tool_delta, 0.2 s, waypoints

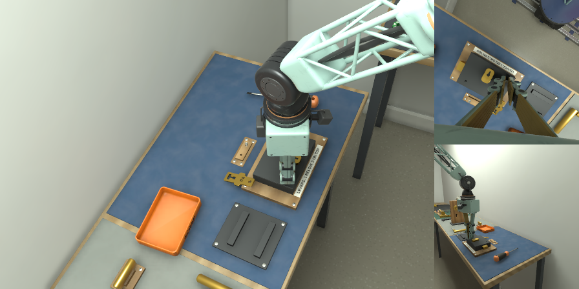R 45 921 544, 0 100 0, -8 0 -100, 8. Camera 990, -11 82 57, 99 13 0

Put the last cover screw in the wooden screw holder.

R500500500500500470492
